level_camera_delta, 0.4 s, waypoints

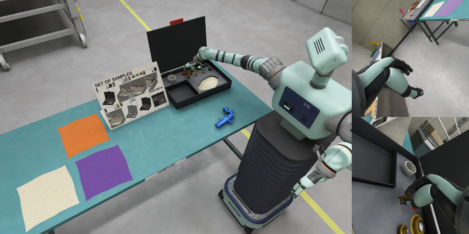R 91 1109 1399, -1 100 0, -99 -1 10, 10, tips 13 28 105, 18 49 105, 3 52 106. L 467 876 408, 0 100 0, 85 0 52, 50, tips 13 -8 105, 18 -71 105, 4 -71 105. Base. Camera 1180, 0 75 66, 100 0 0

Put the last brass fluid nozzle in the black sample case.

R500509500500500502490t500509498i499495499m501495498 L500500500500500500501t500500500i500500500m500500500
